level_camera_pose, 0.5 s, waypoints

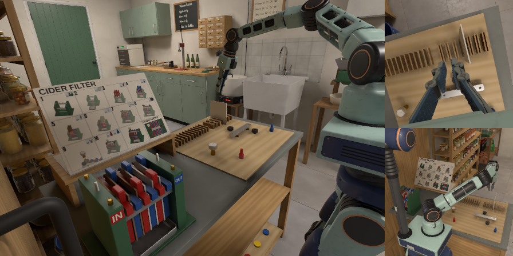R 144 238 1164, -23 95 20, 67 1 74, 14. Base. Camera 486, -2 38 93, 100 4 0
R536560541477595520567501574014 B500500500

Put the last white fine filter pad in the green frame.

R541575555477595521567500574014
